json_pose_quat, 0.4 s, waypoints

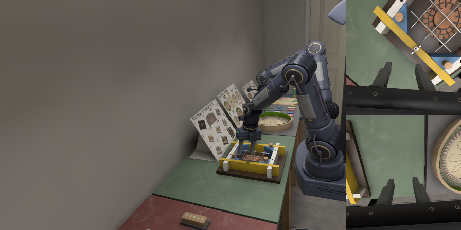R 390 -329 1018, 0 0 -100, 0 -100 0, 36. L 390 151 971, 17 2 -98, -78 -60 -15, 47. Base. Camera 100 1275 1564, 49 -82 -30, -87 -48 -13
{"right": {"position": [0.390, -0.329, 1.018], "rotation": [0.001, -1.000, -0.001, 0.002], "gripper": 0.036}, "left": {"position": [0.390, 0.151, 0.971], "rotation": [0.046, -0.892, 0.444, -0.075], "gripper": 0.047}, "base": [0.000, 0.000, 0.000]}

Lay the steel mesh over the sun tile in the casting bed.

{"left": {"position": [0.390, 0.261, 0.999], "rotation": [0.010, -0.984, 0.174, -0.030], "gripper": 0.080}}
